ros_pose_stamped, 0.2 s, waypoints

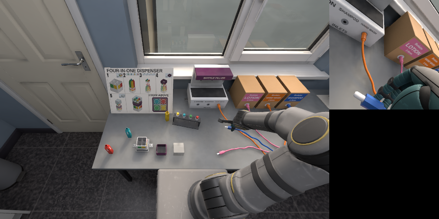R 387 -200 137, -9 -4 -100, 83 -56 -5, 10, tips 12 28 104, 20 51 106, 5 50 105. Base. Head 0 52. Camera 14 159 772, 62 0 -79, 0 -100 0
pose: {position: {x: 0.3868, y: -0.2000, z: 0.1369}, orientation: {x: -0.881, y: -0.470, z: 0.048, w: 0.005}}
gripper: {position: 0.0095}
thumb: {thumb_x: 0.0116, thumb_y: 0.0282, thumb_z: 0.1041}
index: {index_x: 0.0201, index_y: 0.0506, index_z: 0.1061}
middle: {middle_x: 0.0046, middle_y: 0.0501, middle_z: 0.1048}
base: {forward: 0.0000, left: 0.0000, turn_left: 0.000}
head: {pan: 0.001, tilt: 0.908}

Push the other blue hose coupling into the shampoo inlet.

pose: {position: {x: 0.4344, y: -0.1820, z: 0.1345}, orientation: {x: -0.927, y: -0.375, z: -0.001, w: 0.025}}
gripper: {position: 0.0000}
thumb: {thumb_x: 0.0155, thumb_y: 0.0510, thumb_z: 0.0945}
index: {index_x: 0.0178, index_y: 0.0367, index_z: 0.1007}
middle: {middle_x: 0.0043, middle_y: 0.0415, middle_z: 0.1003}
